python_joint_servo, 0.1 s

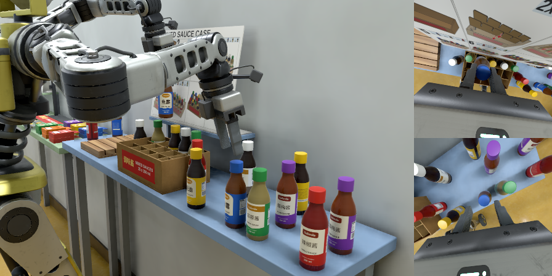R joints 126 106 -119 126 -103 89 -143, 326 -440 186, 25 -7 -96, -27 -96 0, 50. L joints 120 15 -100 95 -76 83 -102, 443 4 313, 26 0 -97, 0 -100 0, 29. Torso joints 429. Base. Camera -213 -1031 390, 61 76 -23, 78 -62 0
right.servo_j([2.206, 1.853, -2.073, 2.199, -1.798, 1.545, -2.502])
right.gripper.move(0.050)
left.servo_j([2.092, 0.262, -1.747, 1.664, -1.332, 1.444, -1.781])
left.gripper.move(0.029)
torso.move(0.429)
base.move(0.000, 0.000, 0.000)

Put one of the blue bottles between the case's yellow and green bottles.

right.servo_j([2.205, 1.852, -2.073, 2.200, -1.798, 1.544, -2.501])
left.servo_j([2.088, 0.259, -1.748, 1.665, -1.338, 1.439, -1.778])
left.gripper.move(0.000)
